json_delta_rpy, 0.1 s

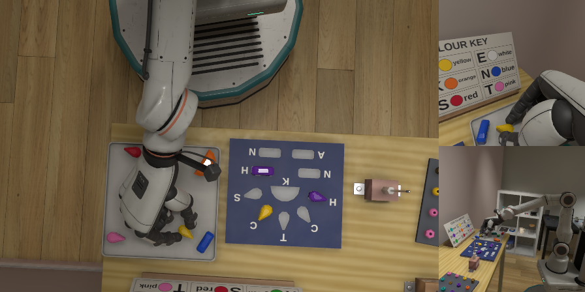R 661 -132 27, 46 30 -84, 56 -83 1, 4, tips 22 47 177, 22 84 178, 9 62 97, -14 57 87, -30 57 78. Base. Camera 579 -42 1011, -7 1 -100, 15 99 0

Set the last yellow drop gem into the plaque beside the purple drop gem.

{"arm": {"position": {"x": -0.4, "y": 0.2, "z": 0.4}, "grip": 0.00, "middle": {"middle_x": 0.0, "middle_y": -0.1, "middle_z": -1.4}, "ring": {"ring_x": 0.2, "ring_y": 0.2, "ring_z": -1.2}, "little": {"little_x": 0.2, "little_y": 0.3, "little_z": -0.9}}}
